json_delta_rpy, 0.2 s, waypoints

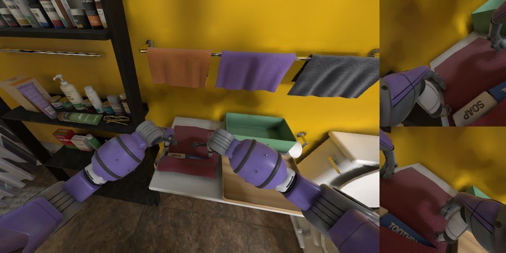R 539 -28 26, 0 0 -100, 100 0 0, 40, tips 15 19 125, 24 75 125, 6 74 125, -10 40 66. L 538 174 26, 0 0 -100, -100 0 0, 41, tips 15 -19 124, 24 -75 125, 6 -75 125, -10 -40 66. Base. Head 9 45. Camera 174 13 533, 70 11 -70, 16 -99 0

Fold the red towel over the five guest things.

{"right": {"position": {"x": 5.2, "y": 0.3, "z": 5.6}, "grip": 0.41, "thumb": {"thumb_x": 0.0, "thumb_y": 0.5, "thumb_z": 0.0}, "index": {"index_x": 0.0, "index_y": -1.0, "index_z": 0.0}, "middle": {"middle_x": 0.0, "middle_y": -0.2, "middle_z": 0.8}, "ring": {"ring_x": 0.0, "ring_y": 0.3, "ring_z": -0.4}}, "left": {"position": {"x": 5.3, "y": -0.6, "z": 5.8}, "grip": 0.35, "thumb": {"thumb_x": 0.5, "thumb_y": -4.9, "thumb_z": -0.5}, "index": {"index_x": -1.0, "index_y": 2.0, "index_z": 0.0}, "middle": {"middle_x": 0.0, "middle_y": 0.9, "middle_z": 0.0}, "ring": {"ring_x": 0.0, "ring_y": -0.3, "ring_z": -0.7}}, "base": {"forward": 0.0, "left": -0.1, "turn_left": 0.0}, "head": {"pan": 0.1, "tilt": 0.0}}
